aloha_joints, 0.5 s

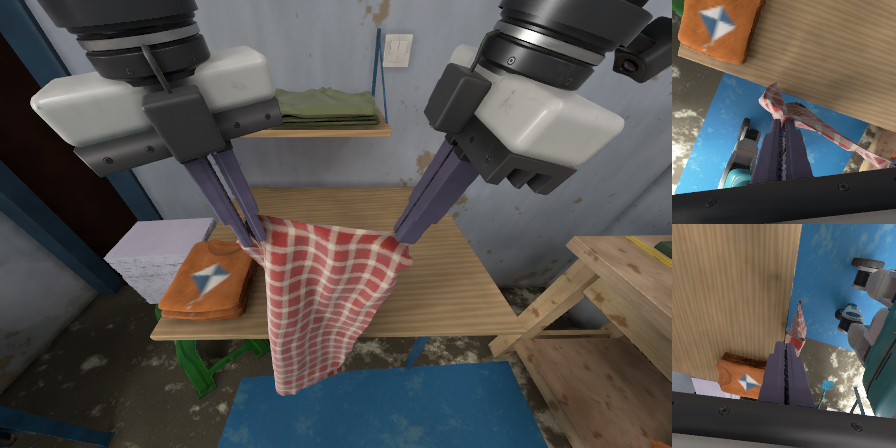R joints 126 40 -85 114 -58 88 -12, 355 -86 1205, 14 22 -96, -99 0 -15, 2. L joints 148 33 -110 112 133 -82 99, 354 102 1204, 14 -7 -99, 48 -87 12, 5. Torso joints 404. Base. Head 0 40. Camera 155 0 1383, 77 0 -64, 0 -100 0
[2.581, 0.578, -1.920, 1.952, 2.318, -1.432, 1.723, 0.04, 2.199, 0.704, -1.489, 1.997, -1.018, 1.542, -0.206, 0.01, 0.404, 0.000, 0.000, 0.000, -0.001, 0.700]

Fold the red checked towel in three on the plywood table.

[2.559, 0.576, -2.085, 2.130, 2.201, -1.233, 2.052, 0.00, 2.081, 0.712, -1.581, 2.148, -1.180, 1.413, -0.131, 0.00, 0.405, 0.000, 0.000, 0.000, -0.001, 0.700]
